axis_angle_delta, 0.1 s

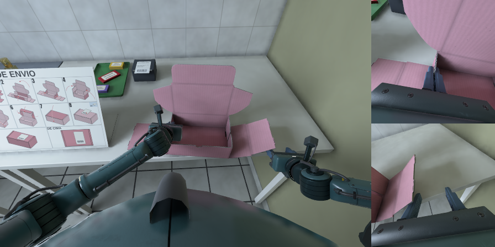R 413 -358 866, 80 -14 -58, -16 -99 3, 59. L 552 24 874, 80 -16 -57, -18 -98 2, 2. Base. Head -4 49. Camera 105 -5 1395, 65 -4 -76, -6 -100 0

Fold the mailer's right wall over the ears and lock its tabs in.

right position: 1.0 2.1 3.3; rotation: 0.08 0.99 -0.09 2.5
left position: -0.2 0.1 -1.2; rotation: 0.42 0.86 -0.30 1.2; gripper: 0.0
base: 0.0 0.0 0.0
head: 0.0 -0.1
